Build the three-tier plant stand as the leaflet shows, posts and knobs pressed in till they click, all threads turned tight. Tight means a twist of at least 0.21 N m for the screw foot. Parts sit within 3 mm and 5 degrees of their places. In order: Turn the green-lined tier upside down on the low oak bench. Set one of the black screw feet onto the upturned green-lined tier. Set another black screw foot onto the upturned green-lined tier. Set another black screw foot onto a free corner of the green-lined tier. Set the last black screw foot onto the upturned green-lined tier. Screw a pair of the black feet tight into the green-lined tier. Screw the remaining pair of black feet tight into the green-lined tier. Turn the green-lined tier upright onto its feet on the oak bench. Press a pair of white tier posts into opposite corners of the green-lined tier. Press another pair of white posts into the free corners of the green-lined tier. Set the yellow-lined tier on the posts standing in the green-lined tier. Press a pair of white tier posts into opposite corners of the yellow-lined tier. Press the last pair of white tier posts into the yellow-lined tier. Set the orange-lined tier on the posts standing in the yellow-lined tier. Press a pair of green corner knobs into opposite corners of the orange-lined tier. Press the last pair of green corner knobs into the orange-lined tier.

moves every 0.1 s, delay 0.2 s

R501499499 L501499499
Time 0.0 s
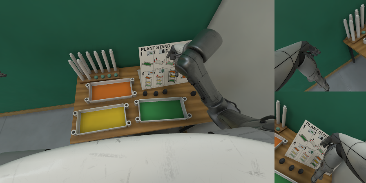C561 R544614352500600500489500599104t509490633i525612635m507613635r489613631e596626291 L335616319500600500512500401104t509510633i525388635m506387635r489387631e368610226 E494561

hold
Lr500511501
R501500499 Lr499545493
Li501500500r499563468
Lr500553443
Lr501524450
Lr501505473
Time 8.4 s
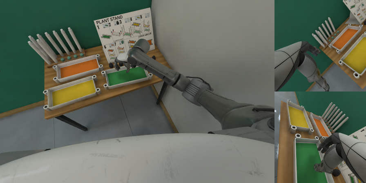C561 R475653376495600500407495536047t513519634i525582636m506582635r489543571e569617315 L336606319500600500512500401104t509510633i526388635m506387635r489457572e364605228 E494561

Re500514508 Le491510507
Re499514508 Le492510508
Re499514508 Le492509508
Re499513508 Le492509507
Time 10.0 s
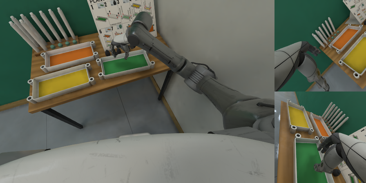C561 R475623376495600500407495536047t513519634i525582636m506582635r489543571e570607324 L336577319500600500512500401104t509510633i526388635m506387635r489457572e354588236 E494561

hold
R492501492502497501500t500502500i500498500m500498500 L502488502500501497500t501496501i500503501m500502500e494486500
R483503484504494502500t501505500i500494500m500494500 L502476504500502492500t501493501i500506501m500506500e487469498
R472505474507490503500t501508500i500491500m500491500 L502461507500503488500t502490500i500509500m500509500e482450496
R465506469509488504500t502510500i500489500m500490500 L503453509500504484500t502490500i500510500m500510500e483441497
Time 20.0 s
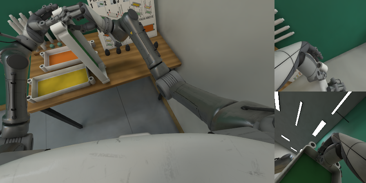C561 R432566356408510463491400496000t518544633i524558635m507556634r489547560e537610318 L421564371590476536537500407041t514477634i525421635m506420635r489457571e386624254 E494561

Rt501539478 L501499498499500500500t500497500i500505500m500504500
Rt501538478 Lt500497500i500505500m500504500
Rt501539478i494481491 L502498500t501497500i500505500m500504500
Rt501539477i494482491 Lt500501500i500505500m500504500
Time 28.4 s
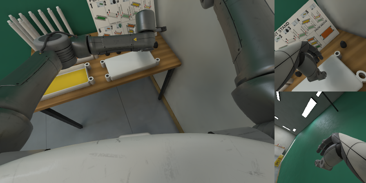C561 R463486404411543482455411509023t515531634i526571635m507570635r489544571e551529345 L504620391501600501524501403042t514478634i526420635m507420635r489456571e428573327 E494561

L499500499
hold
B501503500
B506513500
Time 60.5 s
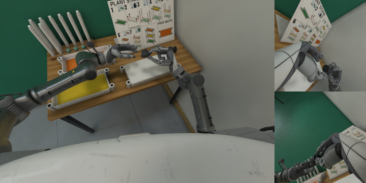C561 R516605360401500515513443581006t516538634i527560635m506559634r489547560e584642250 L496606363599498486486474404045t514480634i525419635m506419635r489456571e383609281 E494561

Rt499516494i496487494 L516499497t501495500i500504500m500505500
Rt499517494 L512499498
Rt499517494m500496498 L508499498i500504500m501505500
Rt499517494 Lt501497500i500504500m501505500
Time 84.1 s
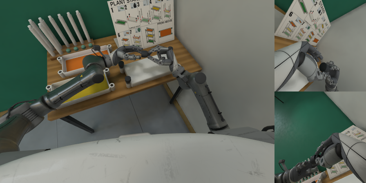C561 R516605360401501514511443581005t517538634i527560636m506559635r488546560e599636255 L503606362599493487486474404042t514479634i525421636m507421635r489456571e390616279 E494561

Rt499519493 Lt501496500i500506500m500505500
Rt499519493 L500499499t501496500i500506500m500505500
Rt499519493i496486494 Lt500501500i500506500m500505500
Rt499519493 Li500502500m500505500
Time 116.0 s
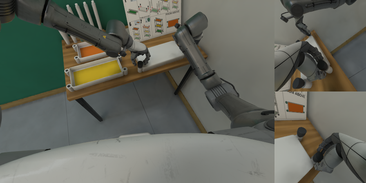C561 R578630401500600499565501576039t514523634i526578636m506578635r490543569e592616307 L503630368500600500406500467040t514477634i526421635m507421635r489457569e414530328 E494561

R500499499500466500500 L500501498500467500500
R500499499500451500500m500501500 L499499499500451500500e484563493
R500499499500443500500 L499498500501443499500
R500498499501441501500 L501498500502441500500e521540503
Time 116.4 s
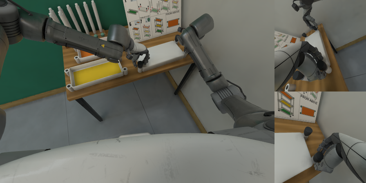C561 R579630400501600498527501596040t514523634i526578636m507578635r490543571e603615302 L504630368500600498428498430040t514477634i526421635m507421635r489457571e405550325 E494561

R501498499500441502500 L501500500501441500500e536528508
R501497499500444502500t500501500i500497499m500499500r500500501 L501500499501444500500t500499500i500502500m500501500
R500496500501453502500t501505500i500494499m500495500 L500499498500453501500t501495500i500506500m500504500
R499497500501464502500t501508500i500495500m500492500 L499499498500465501500t501492500m500508500e534512505
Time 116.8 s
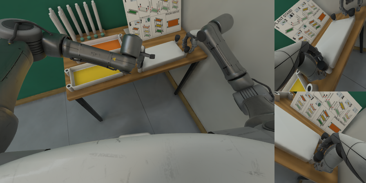C561 R578631401502600499449502586039t514523634i526578635m507579635r490543571e618603301 L503630368502600500502500400040t514477634i526421636m507421635r489457571e415564327 E494561

R499497500500476501500t501506500i500496500m500496500 L499500498500477502500t501496500i500505500m500506500
R499497499500486501500i499501500m500496500 L500499499500486502500t500501500i500505500m500504500
R499498498500496501500i499498500m500499500 L500500499500496501500t500497499i500502499m499501499
R499498498500505500500t501511497i499494499m500494498r500500497 L499500499500505500500t501487497i499505498m499504498r500499498
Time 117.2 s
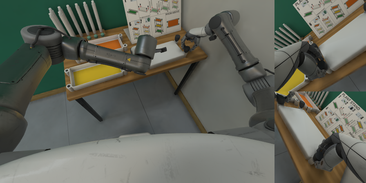C561 R578630401501600500420501561030t515528634i526574635m507573635r490543572e620597304 L503630368501600500539499408030t515473634i526427636m507427635r489457571e425568329 E494561

R499498498500516500500t502519495i499490498m499491497 L499499499500516500500t502479495i499507498m499507498r500500497
R499499499500526500500t501515496i499493498m499492497r500500497 L499499499500526500500t502480495i499508498m500507498r500500497
R499499499500539500500t501517496i499491498m500491497r500500497e491523488 L499499499500540500500t501482495i499509498r500500497e468484496
R499499499500550499500t501519495i499490498m500491497r500500497 L499499499500550500500t501481495i498511497m500509497r500500497
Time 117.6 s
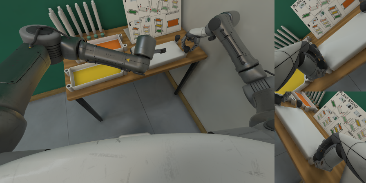C561 R578630400501600500434501575027t515529634i526572635m506572635r490543569e620599302 L503630368501600500520500402026t515470634i526428635m506428635r489457568e420566328 E494561

R498499499501556499500t502521493i499489497m500490496r500500497 L499499499500556499500t501479494i498512497m500510497r500500497e461477492
R498499500501558499500t502522493r500500497 L499500499500557499500t501479494r500500497
R498499500501558499500t502522493r500501497 L499500499500558499500t501479494r500499497e483463498
R499498499501555499500t502522493r500501497 L499500498499556499500t501479494r500499497
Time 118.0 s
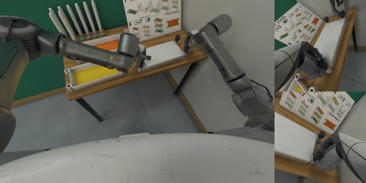C561 R579630401500600499501501600026t515529634i526572635m507571635r490543565e611611300 L504630368499600500449499414026t515470634i526428635m507428635r489456565e406557325 E494561

R499498499500544499500t502522493 L499500499499545499500t501479494
R499498499500532499500t501517496i498492498m500492498 L499499500500531499500t501484496i499509498m500507498e527446507
R499498500500518499500t500506499i499497499m500497499r500500501 L499499500500516499500t500495499i500503499m500503499r500500501
R499498500500508499500t500499500i500501500m500501500 L499499500500506499500t500501500i500499500m500499500
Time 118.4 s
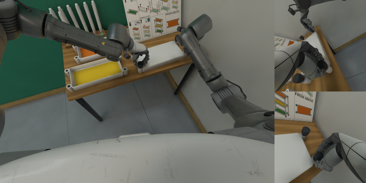C561 R579631400499600499560501580026t515529634i526572635m507571635r490544562e596616306 L504630368500600500407500462026t515470634i526428635m507428635r489455562e410536327 E494561

hold
Ri500501500m500501500 L499499499i499499500m500499500
Rt500500499i500501500 Lt500501500i500499500m500499500
Rt500498500i500503500m500503500 Lt500503500i500497500m500497500
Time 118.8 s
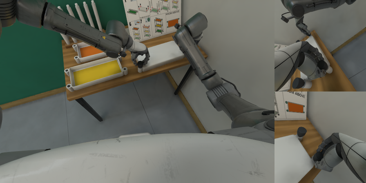C561 R578630401500600499566501576030t515527634i526573635m507573635r490544563e594616307 L504630368501600500406500467030t515472634i526426635m507427635r489455563e413532328 E494561

Rt499495500i500505500m500506500r500499503 Lt499505500i500495500m500495500r500501503
Rr500499505 Li500496500r500501505
Rt500497500m500503500r500499506 Lr500501506
R500499499500499500500r500500505 L500500498500499500500r500500505
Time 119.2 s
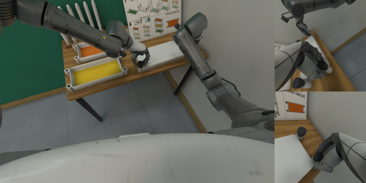C561 R578630401500600499565500576039t514523634i526578635m507578635r490543566e594616307 L503630368500600500406500467038t514476634i526421635m507422635r489456566e413532328 E494561

R500498499500492500500i499500500 L500500497500493500500
R500498500500483500500 L500500497500483500500r500500502
R499498500500466500500e510498497 L500500498500466501500e477555493
R499499500500451500500e540489482 L500499499500451500500
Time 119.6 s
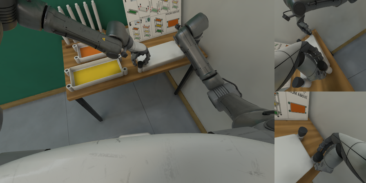C561 R578630401500600499557501582040t514522634i526579635m507579635r490543571e596615305 L504630368500600499410500457040t514477634i526421635m507421635r489456571e408539327 E494561

R500499499501443501500 L500499500501443499500
R502499497500442501500 L500499500502442500500e522540503
R500498498500441502500 L500499499501442500500
R500497500500443502500t500501500i500498500m500498500 L500499499501444501500t500498500i500502500m500501500e544522509
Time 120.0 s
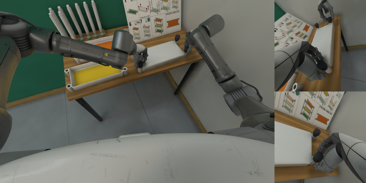C561 R578631401502600498486502599040t514522634i525579635m507579635r490543571e613609300 L504630368501600499462499407040t514477634i526421635m507421635r489457571e408560326 E494561

R500496500501453502500t501504500i500495500m500495500 L500500499501453501500t501495500i500506500m500505500
R499497500501465502500t501508500i500495500m500495500 L500500498501464501500t501492500m500508500
R499498499500477502500t501509501i500495500m500495500 L499500498500477501500t501496500i500505500m500505500
R499497499500486501500t500503500i500495500m500495500 L500499498500486501500t500501500i500505500m500505500e516502502
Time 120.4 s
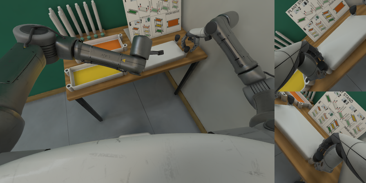C561 R578630401501600500428501569032t515526634i525575636m507575635r490543571e620597303 L503630368502600501528500404031t515473634i526426635m507426635r489457571e422568328 E494561

R499498498500496500500t500500499i500499500m500499500 L500499499500496501500t500496499i499503499m500502499
R499499497500505500500t500508497i499495498m500496498r500500499 L499499499500505501500t501486497i499506498m500505498r500500498
R499499497500516500500t502518495i499492498m500493497r500500497 L498500500500516501500t502478494i498507498m500507497r500500497
R499498498500526500500t502523493i499489497m499490496 L499499500500526500500t502480494r500500497
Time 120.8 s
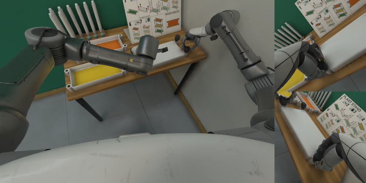C561 R578630400501600500422501563029t515528634i525573636m507573635r490543571e621596304 L503630368501600500536500407028t515473634i526428635m507429635r489457571e425568328 E494561

R499499499500539500500t502522493r500500497e491523488 L500499499500539500500t502480494i499510497m500509497r500500497e467485496
R499499500500550500500t502522494i499489497m499490496r500500497 L499499499500550500500t502478494i499512497m500510496r500500497
R498499499501556499500t502522494r500500497 L499500499499556500500t502479494r500500497e460477492
R498498499501557499500t502522494i498489497r500500497 L499500499499558499500t502478493r500500497
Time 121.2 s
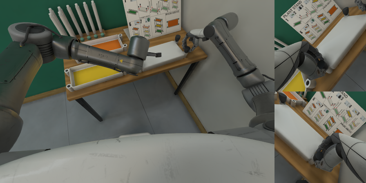C561 R579630400500600499462501593026t515530634i526572635m506572635r490544567e618604299 L503630368499600500487500401026t515471634i526428635m507429635r489457567e413563327 E494561

R498499500501557499500t502521494r500501497 L499500498499558499500t501479493r500499497e482463498
R499499500500556499500t501521494r500501497 L499500498499555499500t501478494r500499497
R499498500500545499500t501521494 L499499499499544499500t501479494e516441507
R499498499500532498500t501516496i499491498m500493498 L499499500499531498500t501484496i498509498m500508498
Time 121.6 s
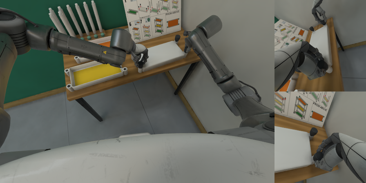C561 R579630400499600499539501592026t515530634i526572635m506571635r490544563e603614303 L504630368499600500419499441026t515470634i526428635m507429635r489456563e406548326 E494561

R500498499500518498500t500506498i500497499m500498499r500500501 L499499500500517499500t500494498i499503499m500503499r500500501
Rt500500499i500501500m500501500 Lt500500499i500499500m500499500
Rt500499500 L499499499t500501500
Ri500501500m500501500 L499499499i500499500m500499500
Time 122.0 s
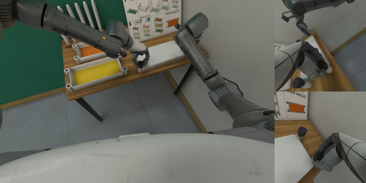C561 R578630400500600500565500576028t515528634i526573635m506572635r490545563e595615307 L504630368500600500406500467028t515471634i526427635m507428635r489456563e412532327 E494561

Rt500500501i500501500m500501500 Lt500501500
R499499499500501500500t500498500i500503500m500503500 Lt500502500i500497500m500497500
Rt499496500i500505500m500505500r500499503 Lt499504500i500495500m500494500r500501503
R499499499500500500500r500499505 Lr500501505
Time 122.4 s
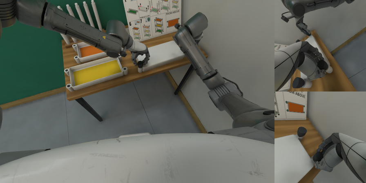C561 R579630400500600500565500576032t515526634i526575635m506574635r490545563e595615307 L503630368500600500406500467031t515473634i526425636m507426635r489456563e413532328 E494561

Rr500499506 L500499498500501500500i500498500m500497500r500501506
R500498499500498500500m501501500r500500505 L500499498500499500500r500500505
R500498500500492500500 L500499497500493500500t500501500
R500499500500483500500 L500500497500483500500i499501500r500500502
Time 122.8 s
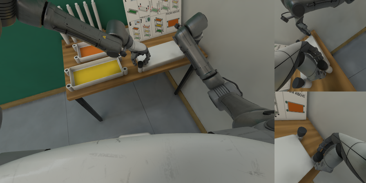C561 R578630400500600499565500576039t514523634i526579635m506578635r490543569e595615307 L504630368500600500406500467039t514476634i526421636m507421635r489457569e413532328 E494561

R500499500500467500500 L500501497500466500500
R500499499500451500500 L500500499500451500500e486562493
R500498499500443501500r500500501 L500498500501443500500
R500498499500441502500 L501498500501441500500e522538503
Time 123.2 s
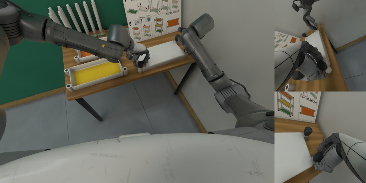C561 R579630401501600499527501596040t514523634i526579635m507578635r490544571e606613302 L504630367500600498428499430039t514477634i525422636m507421635r489457571e405552325 E494561

R500499499500442502500 L500500500501441500500
R500498499501444502500t500502500i500498500m500499500 L500500499501443500500t500499500i500502500m500502500e544521509
R500497499501453502500t501505500i500495500m500495500 L500499498501453501500t501496500i500505500m500505500
R500496500501464502500t501505500m500492500 L499499498501465502500t501492500i500505500m500508500
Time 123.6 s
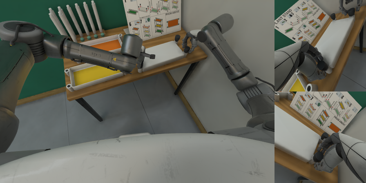C561 R578631401502600499449502586039t514523634i526578635m507578635r490544572e620601300 L504630368502600499502499400039t514477634i525422636m507421635r489457571e416565327 E494561

R499496500500476501500t501505500i500495500m500496500 L499500498500477502500t501496500i500505500m500505500
R498497499500486501500t501504500i500495500m500495500 L499500499500486501500t500501500i500505500m500505500
R499498498500496501500t500501500i500499500m500499500 L499499500500496501500t500497499i500503499m500501499
R499498498500505500500t501509498i499496499m500496499r500500499 L499499500500505500500t501487497i499505498m500505498r500499497
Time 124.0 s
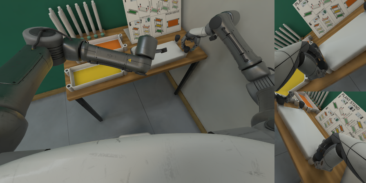C561 R578630401501600500421501561029t515527634i526573636m507572635r490544572e621594304 L503630368501600500539500408030t515473634i526427636m507428635r489457571e425569328 E494561

R500499498500516500500t501518495i498493498m499492497r500500497 L499499499500516500500t502477494i499508498m500507497r500500497
R499499499500526500500t502523493i498489497m499489496 L499499499500526500500t502477494i499509498m500509497r500500497e479487499
R499499499500539499500t502522493r500500497 L499499499500540500500t502478494i499511497m499510497r500500497
R499499499500550499500t502522493i499488496m500488495r500500497e483529491 L499499500500550500500t502479494i498512497r500500497
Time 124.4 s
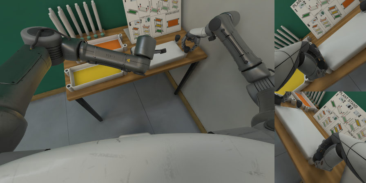C561 R578630400500600500434500575026t515529634i525572635m506571635r490544569e622597301 L503630368500600500520500402026t515471634i526428636m507429635r489457568e421567328 E494561

R498499499501556499500t502522494i499488497m500488496r500500497 L499500499500556499500t502479494r500500497
R498499499501558500500t502522493r500500497 L499500499500557499500t502479493m500510496r500499497e467472493
R498499500501557499500t502523493r500500497 L499500498499558499500t502479493r500499497
R498499500500555499500t502523493r500501497 L499500498499555499500t502479493r500499497
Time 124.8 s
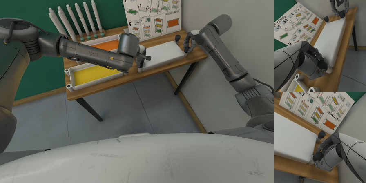C561 R579630400500600499502501600026t515529634i526571635m507571635r490544566e613609299 L504630368499600500449500414026t515471634i525428636m506429635r489456564e406557325 E494561

R498499500500545499500t502523493r500501497 L499500499499544499500t501479494
R499499499500532499500t501518495i498492498m500492497 L499499500500531499500t501484496i499509498m500507498e528445508
R500499499499518498500t500506499i499497499m500497499r500499501 L499499500500517499500t500494499i500503499m500502499r500500501
Rt500499500i500501500m500501500r500499502 L499499500500507499500t500500499i500499500m500499500
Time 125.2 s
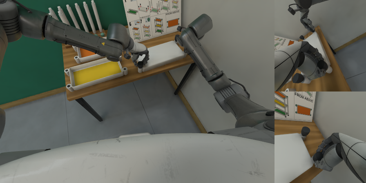C561 R579630400499600500560501580026t515529634i526571635m507570635r490545562e598614306 L504630368500600500408500462026t515471634i525428636m506429635r489455562e410537327 E494561

R499498499500502499500 Lt500500499
Ri500501500m500501500 Lt500501500i500499500m500499500
R499499499500500500500t500500499i500501500m500501500
Rt500498500i500503500m500503500 Lt500502500i500497500m500497500
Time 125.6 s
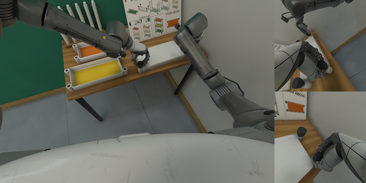C561 R579630400500600500566500575030t515527634i526573636m507572636r490544564e596614307 L504630368501600500406501467030t515473633i526426636m506427635r489455563e413532328 E494561

Rt499494500i500506500m500507500r500500502 Lt499504500i499494500m500494500r500501503
Rt499495500r500500505 Li500496500r500501505
Rt500498500i499503500m500503500r500500506 Lr500501506
R499498499500499500500 L500499498500499500500r500500505
R499498499500492500500r500500503 L500499498500493500500
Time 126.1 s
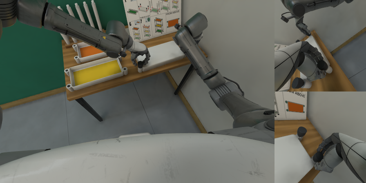C561 R579630400500600499565500576041t514522634i526579636m507579636r490544567e596614307 L504630368500600500406500467039t514476634i525421636m506421635r489456566e413532328 E494561

R499499500500483500500 L500500498500483500500r500500502
R499499500500466500500 L499501498500466501500
R500499500500451500500e542486481 L499500499500451500500e486562493
R501498499500443501500 L500498500501443499500
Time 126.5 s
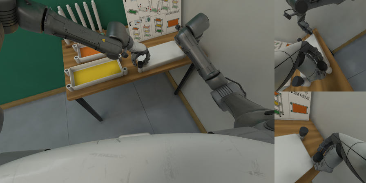C561 R578630401500600499552501585040t514522634i525579636m507578636r490544571e602613304 L504630368500600499412499452040t514477634i526421636m506421635r489456571e406545326 E494561

R501498498500442502500 L501498500502441500500e522539503
R500498499500442502500 L500500500501441500500
R500498499501444502500t500502500i500498500m500498500 L500500499501443501500i500503500m501501500e543524508
R500497500501453502500t501505500i500494500m500494500 L499500498501453501500t501496501i500506500m501505500
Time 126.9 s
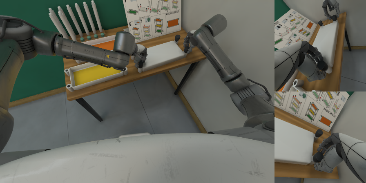C561 R578631401502600498476502597040t514522634i525579636m507578636r490544571e619603300 L504630368501600499472500404040t514477634i526421636m506421635r489456571e411563326 E494561

R500497499501464502500t501508500 L500499498501465501500t501493501i500506500m500508500
R499497499500476501500t501504500i500494500m500494500 L500499498500477501500t501491500i500506499m500505500
R499497499500486501500t500499500i500497500m500498500 L500499499500486501500t500499500i500505500m500505500
R499498499500496501500t500507498i500495499m500495498r500500499 L499500499500496501500t500495498i500503499m500502499e507498502
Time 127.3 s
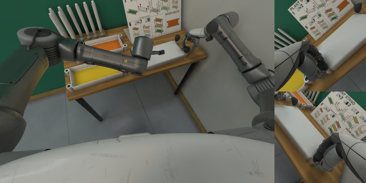C561 R578631401501600500425501566030t515527634i526574636m507573636r490544571e623594304 L503630368502600501532500405030t515473635i526427636m507427635r489456571e424570328 E494561

R499498498500505500500t501517496i499493498m500493497r500500497 L499500499500505501500t501487496i499507498m500505498r500500498
R499498498500516500500t502524493i499490497m499490496 L499499499500516501500t502477494i498509497m499508497r500500497
R499498498500526500500t502522494r500500497 L499499500500526500500t502476493i498511497m499509497r500500497
R499499499500539500500t502523493i498489497m499488496r500500497e493522488 L499499499500539500500t502477494r500500497e467485496
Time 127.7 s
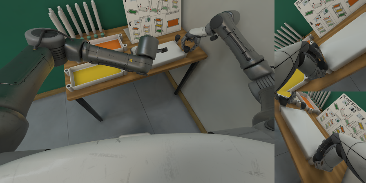C561 R578630400501600500424501565027t515528634i526571635m507571635r490544569e623594303 L503630368500600500534500406027t515472634i526428635m507429635r490456570e423568328 E494561

R498499499500550499500t502522494r500500497 L499499499500550500500t502478494i499512497r500500497
R498499499500556499500t502523493m500489496r500500497 L499499499500556499500t502478494r500500497e460476492
R498499499501557499500t502523493r500500497 L498500499499557499500t502478493r500500497
R499499499501558499500t502523493i499489497r500501497 L499500498499558499500t501478493r500499497
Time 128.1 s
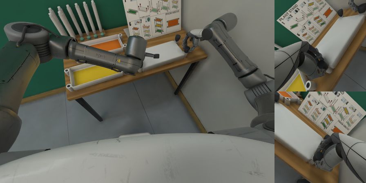C561 R578630400500600499471501596026t515529634i525571635m506571635r490544566e618604299 L503630368499600500477500403026t515470634i526428635m506429635r490456566e409561326 E494561

R499499500501556499500t502523493r500501497 L499500498499556499500t501478493r500499497e500447505
R499498500500545499500t502523493 L499500499499545498500t501479493
R499498499500532498500t501517495i499492498m500492497 L499499500499531499500t501484495i498510497m500507497
R499498499500518498500t500506499i499497499m500497499r500500501 L499499500500516499500t500494499i499503499m500502499r500500501
